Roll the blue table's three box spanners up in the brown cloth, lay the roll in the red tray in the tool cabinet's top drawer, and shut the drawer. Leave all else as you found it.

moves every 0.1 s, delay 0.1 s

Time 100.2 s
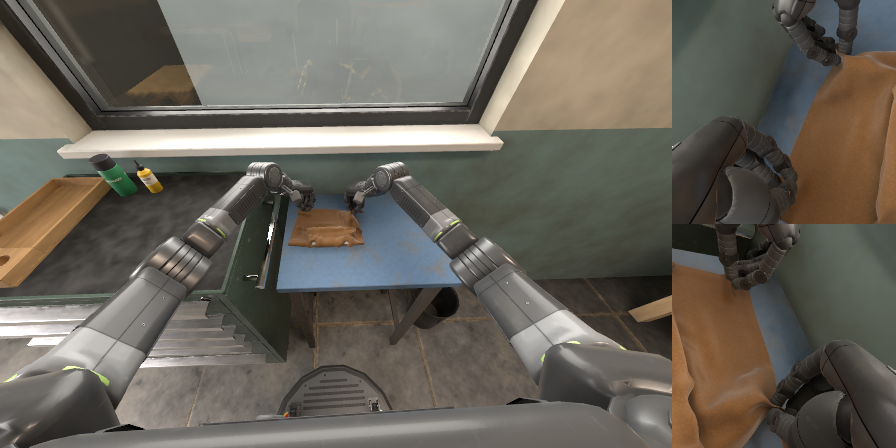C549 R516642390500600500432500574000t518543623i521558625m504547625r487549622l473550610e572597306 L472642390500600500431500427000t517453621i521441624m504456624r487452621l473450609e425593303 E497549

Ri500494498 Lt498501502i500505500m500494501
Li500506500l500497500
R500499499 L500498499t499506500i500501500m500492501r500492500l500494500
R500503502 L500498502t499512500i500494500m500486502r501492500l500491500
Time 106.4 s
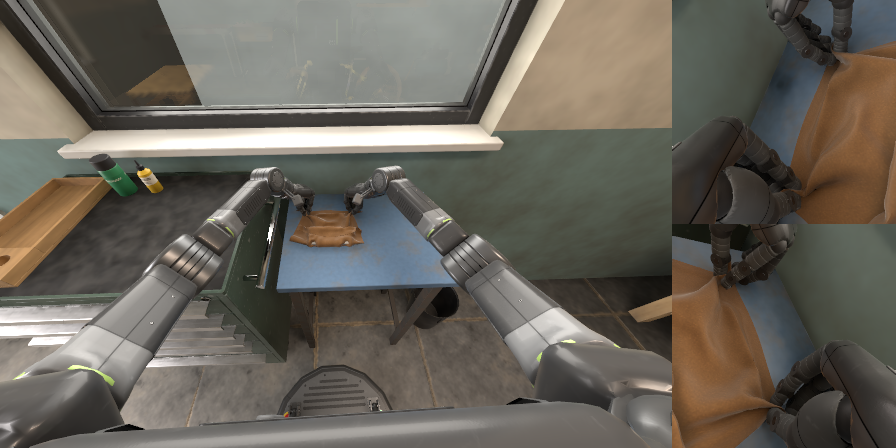C549 R515647394500600500432500574000t518543623i521558625m504547625r487548622l473550610e567597308 L473648394500600500431500427000t514462625i521450625m504451626r488453622l472451609e430593304 E497549

L503505498
hold
hold
hold
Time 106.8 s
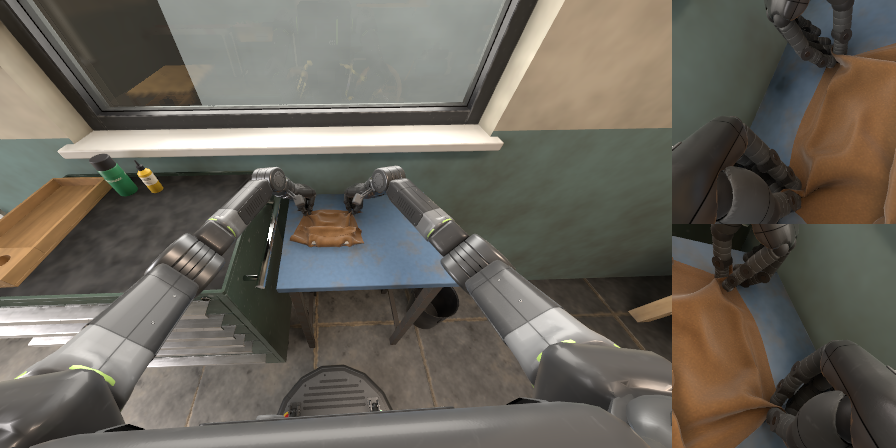C549 R515647394500600500433500574000t518543623i521558625m504547625r487548622l473550610e567597308 L474648394500600500431500427000t514462625i521450625m504451626r488453622l472451609e431592305 E497549

R500496498 L500501495
R500493496 L500497493
R501490493 L499491492t503479492
R500488491 L499486492
R500488492 L499485492
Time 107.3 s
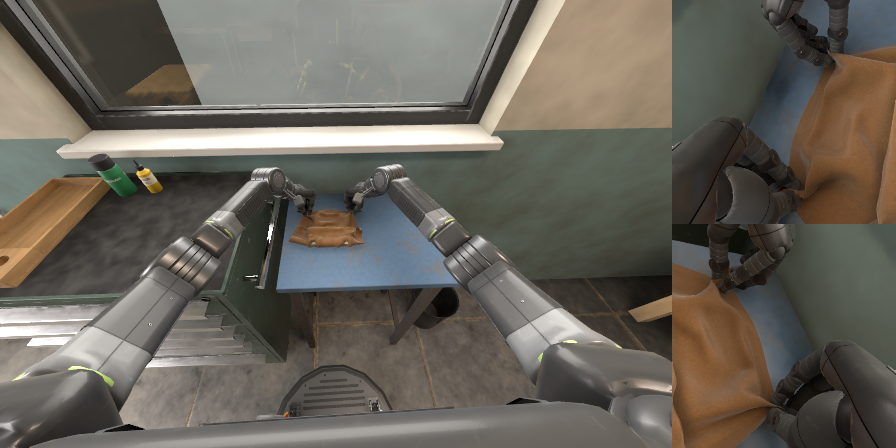C549 R515645392500600500432500574000t518543623i521558625m504547625r487548622l473550610e569597306 L474646391500600500431500427000t514462625i521450625m504450626r488453622l472451609e428594303 E497549

R500490493499500500500 L500487493
R500494496 L500492496
L500496498
R500499499
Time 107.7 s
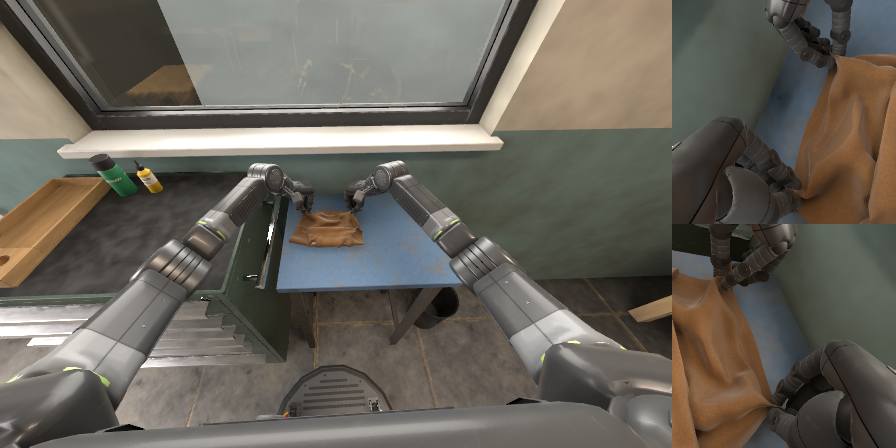C549 R516641390500600500433500574000t518543623i521558625m504547625r487548622l473550610e571597306 L473642389500600500431500427000t514462625i521450625m504450626r488453622l472451609e425594302 E497549

hold
hold
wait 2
R500498498
hold
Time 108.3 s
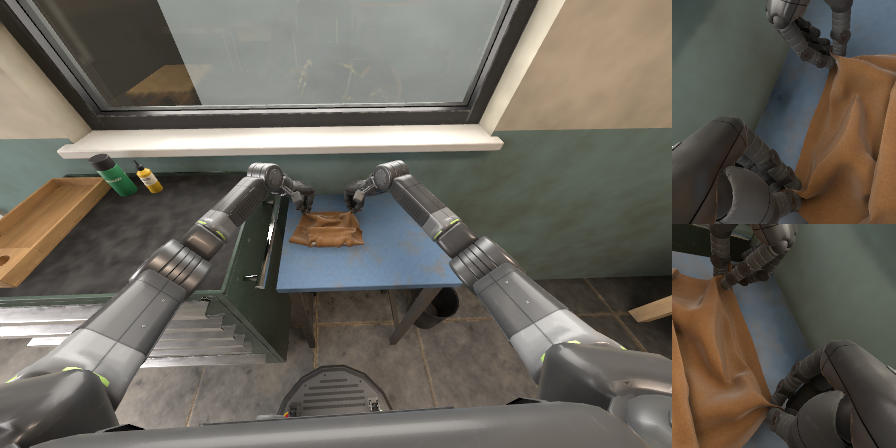C549 R516641390500600500433500574000t518543623i521558625m504547625r487548622l473550610e571597306 L473641389500600500431500427000t514462625i521450625m504450626r488453622l472451609e424594302 E497549

hold
R500499499
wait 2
R500487492 L500487493
R501476483 L499475485
R502472474 L498470476
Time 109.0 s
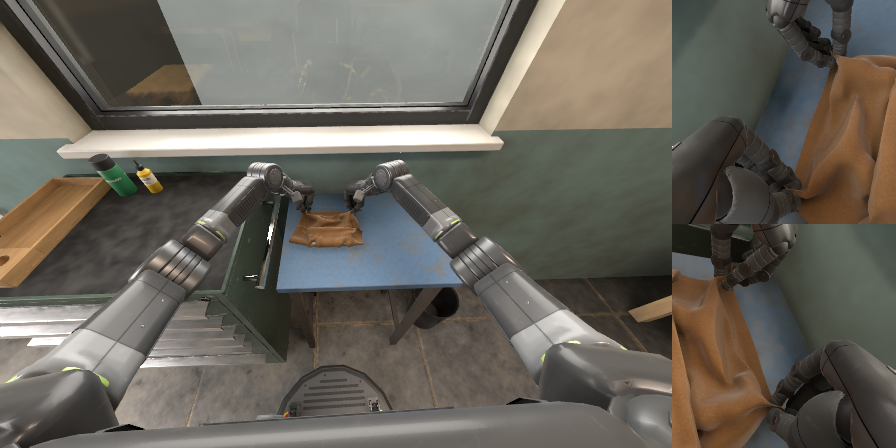C549 R515639388500600499433500574000t518543623i521558625m504547625r487548622l473550610e573597305 L473640388500600500431500427000t514462625i521450625m504450626r488453622l472451609e423594301 E497549

R501476468 L498474468
R501483463 L498482463
R501491460 L498491460
R501502460 L498502460
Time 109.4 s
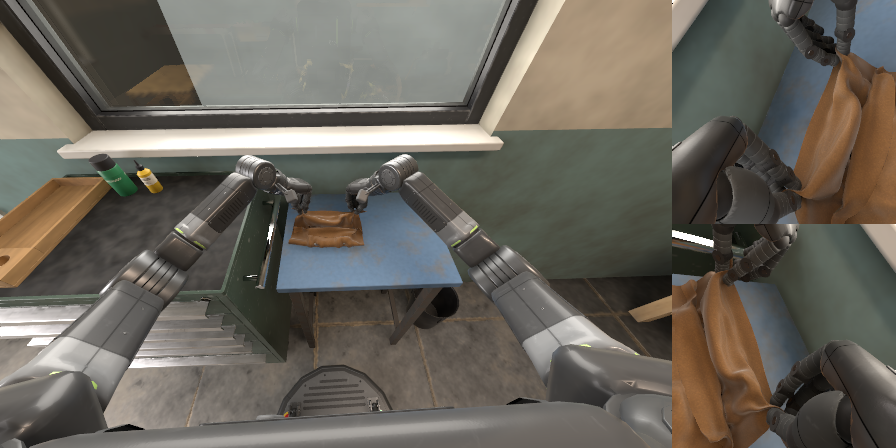C549 R516629374500600500433500574000t518543623i521558625m504547625r487548622l473550610e584601299 L473629375500600501431500427000t514462625i521450625m504450626r488453622l472451609e410597294 E497549

R501511461 L498511461
R501519463 L499519464
R501524468 L499524468
R500527476 L499527475
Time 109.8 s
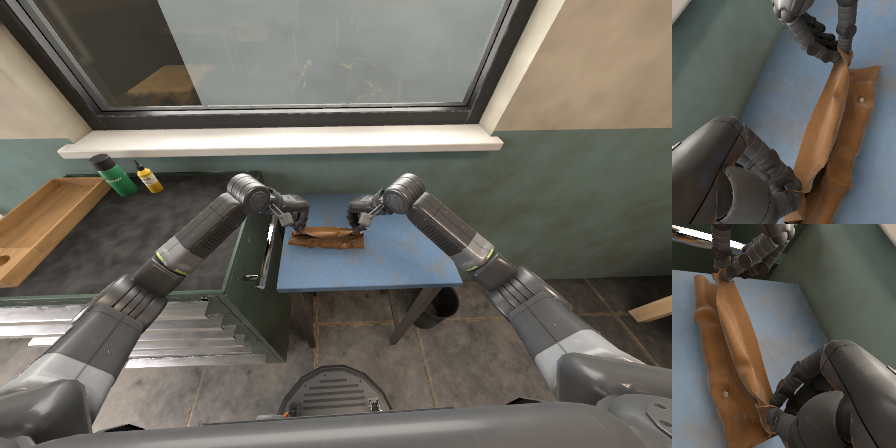C549 R517634360500600500433500574000t518543623i521558625m504547625r487548622l473550610e589605292 L472634361500600501431500427000t514462625i521450625m504450626r488453622l472451609e404602287 E497549

R500527482 L500527482
R500522490 L500522490
R500516495 L500516495e498503495
R500508498t499512495 L500508498
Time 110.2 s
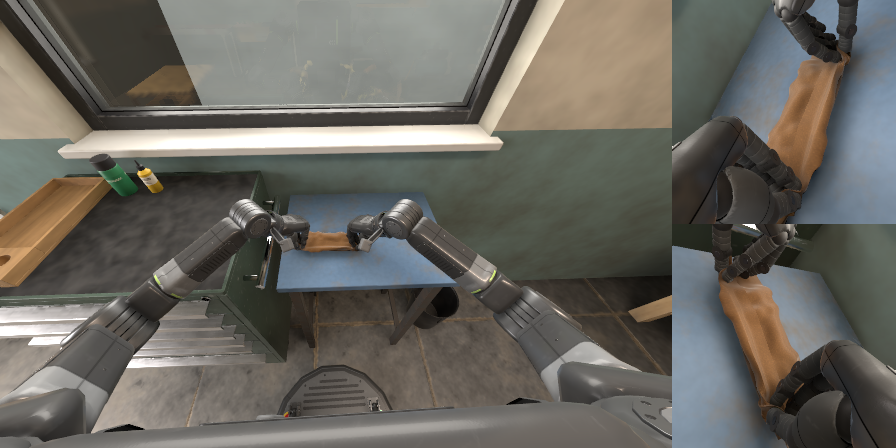C549 R517645353500600500433500574000t518543623i521558625m504547625r487548622l473550610e591610285 L472645353500600500431500427000t514462625i521450625m504450626r488453622l472451609e402607279 E497549

hold
R500501499500500500500
L499500499
hold
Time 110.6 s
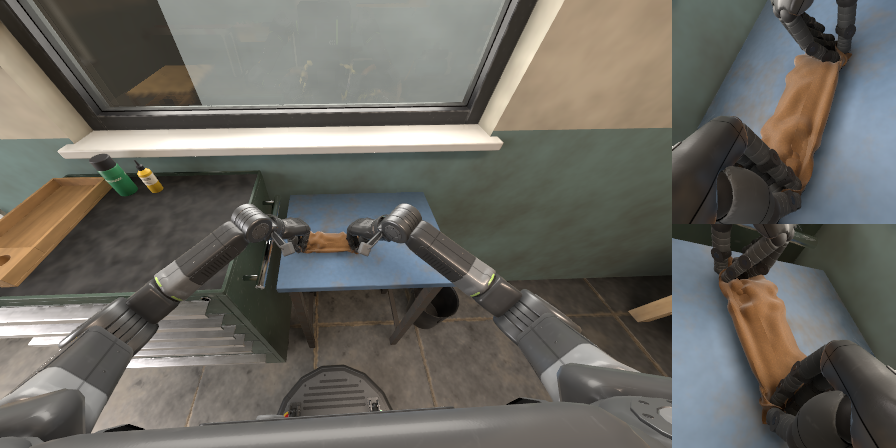C549 R516647353500600500433500574000t518543623i521558625m504547625r487548622l473550610e591611285 L472646353500600500431500427000t514462625i521450625m504450626r488453622l472451609e402607280 E497549

hold
R501500493t499511496 L499499493l500499500
R501498486t498504498i500499499m500502499r500506500l498505501 L499497486t502488495i499504498m500499499r499494501l498494501
R501487479500504500500t497490501i500507501m500511500r500513501l498515501 L499486479501498499500t501504499i500488502m500488500r499487501l498486501
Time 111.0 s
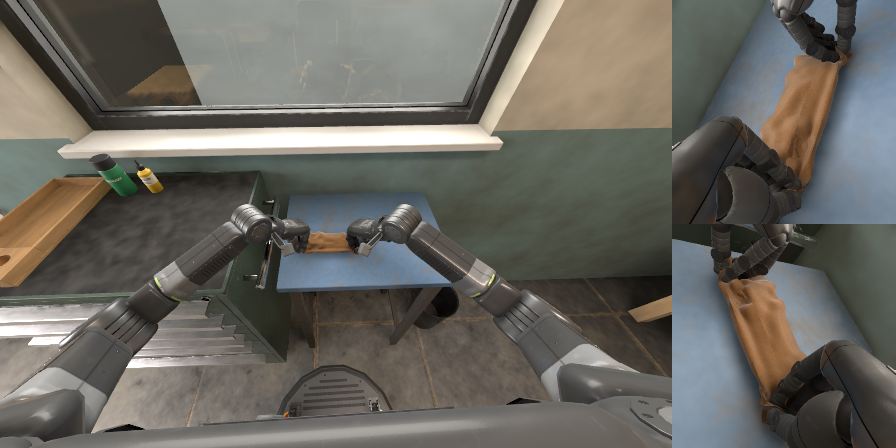C549 R516646352499600500432500574000t518543623i521558625m504547625r487548622l473550610e592611284 L472647352500600500431500427000t514462625i521450625m504450626r488453622l472451609e401607279 E497549

R501473477500509500500t497480502i500513501m500522501r499521500l500522500 L500472476503496498500t501515499i500481500m500484500r499478500l500480501
R507463484500513500500t497478502i500512501m500518500r501515500 L499459483506494497500t501519500i500482500m500481500r500483500l501483500
R516461495500515500500t499487501i500507500m500513500r501508499l501508499 L497453492507493496500t500513500i500487499m500488500r501492499l501490499
R529464503500517500500r501505499l501504499e514487503 L491454498509491496500i500495499r501495499l501494499
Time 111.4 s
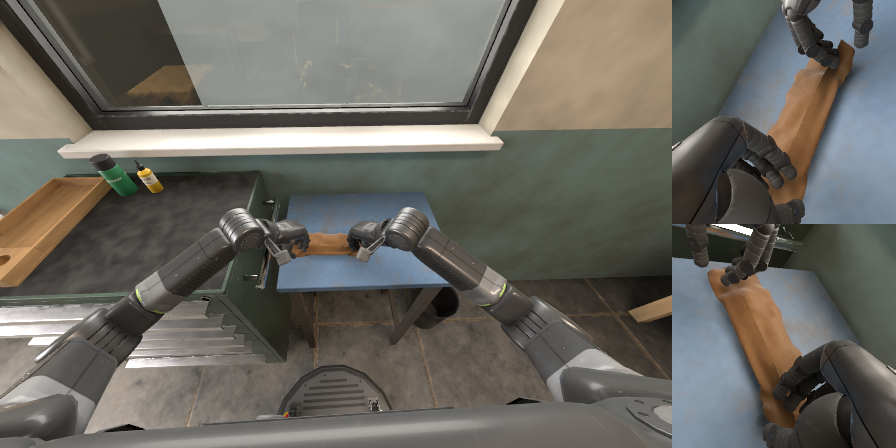C549 R518637344499600500441499581027t515526624i521570626m504567626r487567622l472571610e595611282 L471636344502600505435505424025t515473624i521433626m504434625r487433622l471431610e396607275 E497549

R539471505499517499500t500499500 L485459500510489495500t500501500
R545475505499516499500 L480467499511488495500r500497500
R546477504500516500500 L478472498511488495500
R546478503500516500500 L476477498511488494500
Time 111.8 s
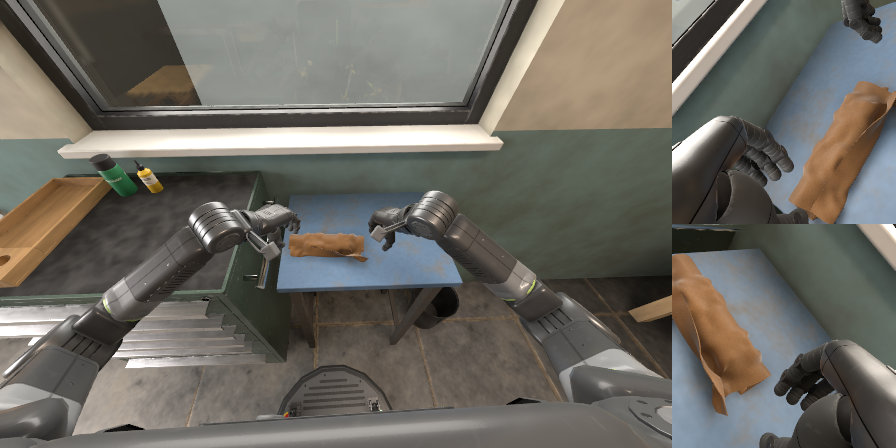C549 R533625346500600500462500593035t515521625i521572625m504572626r488572621l473575609e602606281 L466619344507598520448521417035t515479624i521428625m504428625r488428621l472426609e390604270 E497549

R546479504500515500500 L475479499512488494500
R545479504500515500500 L475481499511488495500
R546479505500516499500 L475481500511487495500
R546479505499516499500 L475481500511487495500
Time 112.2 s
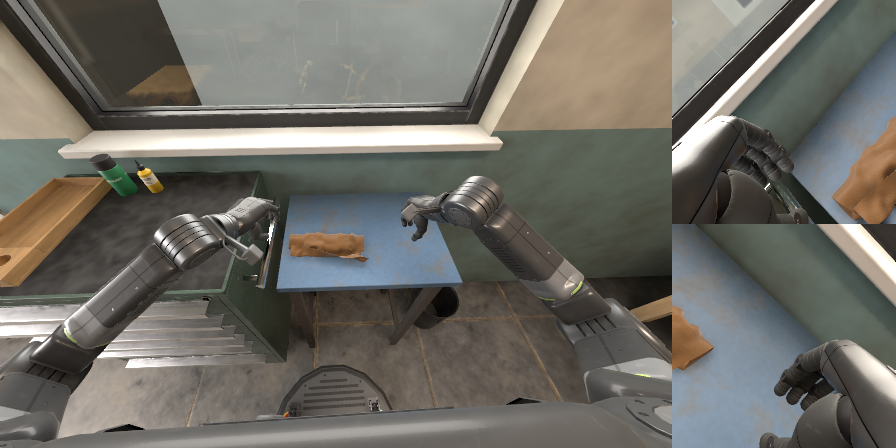C549 R554615348499600500488499599035t515521625i521572625m504572626r488572621l473575609e613598276 L454609345510591540469541414035t515479624i521428625m504428625r488428621l472426609e384604258 E497549

R544479505500515500500 L477481499511488495500
R537482504500512500500 L480485500509490496500
R526488502500509499500 L486489500507493497500
R514493501 L492494500
